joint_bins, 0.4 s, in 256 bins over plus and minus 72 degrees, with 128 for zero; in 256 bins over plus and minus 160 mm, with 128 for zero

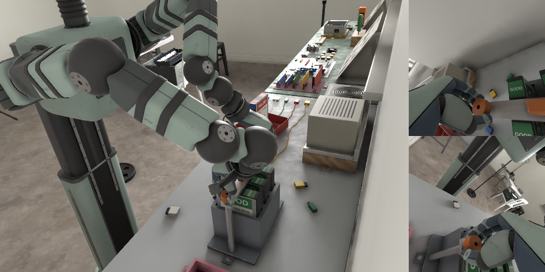R joints 108 6 14 60 -33 -78 -112, 507 -117 187, -1 0 -100, -83 56 1, 21, tips 13 22 104, 18 55 105, 3 57 105, -11 51 103. L joints 120 -6 44 99 67 2 47, 510 88 187, -1 1 -100, -78 -63 0, 22, tips 12 -22 104, 18 -56 105, 3 -57 104, -10 -53 102. Torso joints 816. Base. Camera 758 -570 650, -46 73 -51, 87 48 -11

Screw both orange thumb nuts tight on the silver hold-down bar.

144 143 130 166 146 179 159 25 128 119 130 128 132 129 128 130 128 128 128 128 135 154 119 150 83 159 54 25 127 133 130 128 126 128 128 127 128 128 128 128 129 128 128 128
